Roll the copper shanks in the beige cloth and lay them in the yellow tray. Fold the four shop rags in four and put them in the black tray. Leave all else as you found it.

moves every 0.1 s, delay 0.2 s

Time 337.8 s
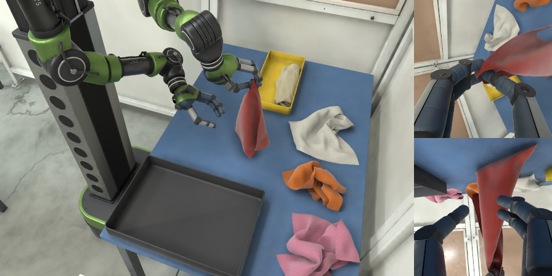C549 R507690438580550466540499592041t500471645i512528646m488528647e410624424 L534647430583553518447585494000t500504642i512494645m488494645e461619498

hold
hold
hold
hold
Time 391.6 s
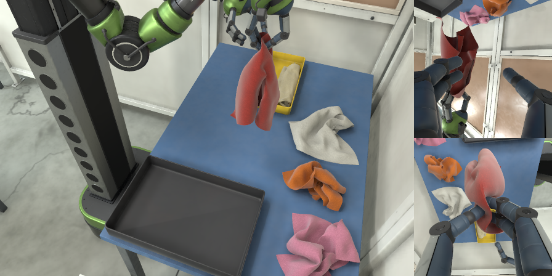C549 R536612423501600500406501533000t500495642i512508645m488507644e453612425 L535634468538541417591500542060t500539645i512462647m488462646e416617536

hold
R498499501
hold
L499499499
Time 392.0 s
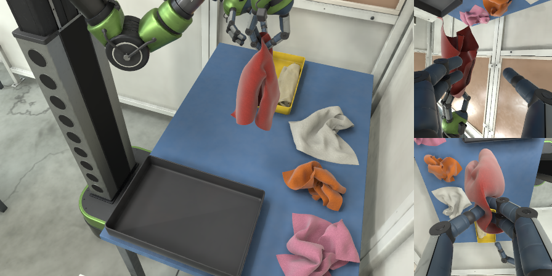C549 R536612423501600500406501533000t500495642i512508645m488507644e453612425 L535634468538541417591500542060t500539645i512462647m488462646e416617536

R499500500
hold
hold
hold
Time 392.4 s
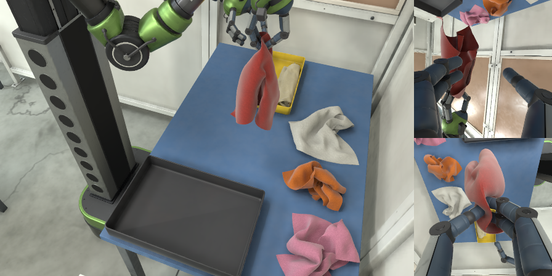C549 R536612423501600500406501533000t500495642i512508645m488507644e453612425 L535634468538541417591500542060t500539645i512462647m488462646e416617536

hold
hold
hold
hold
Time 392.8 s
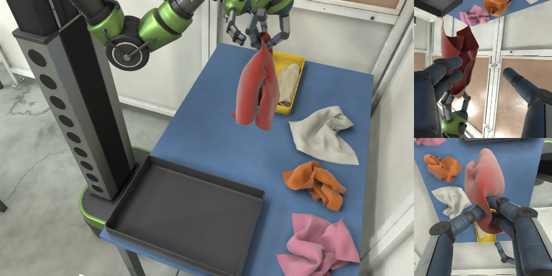C549 R536612423501600500406501533000t500495642i512508645m488507644e453612425 L535634468538541417591500542060t500539645i512462647m488462646e416617536

hold
hold
hold
hold
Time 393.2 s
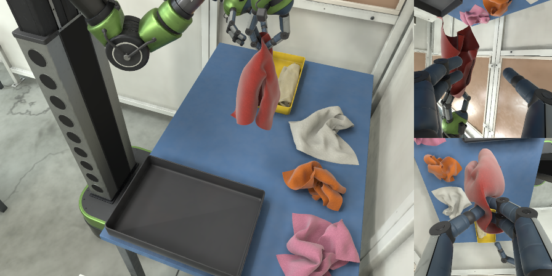C549 R536612423501600500406501533000t500495642i512508645m488507644e453612425 L535634468538541417591500542060t500539645i512462647m488462646e416617536

hold
hold
hold
hold
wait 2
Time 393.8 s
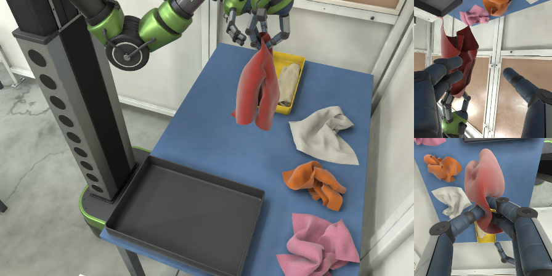C549 R536612423501600500406501533000t500495642i512508645m488507644e453612425 L535634468538541417591500542060t500539645i512462647m488462646e416617536

hold
hold
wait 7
L495502498500499500500t500497500i500504500m500503500
L490505495500498500500t500495500m500504500
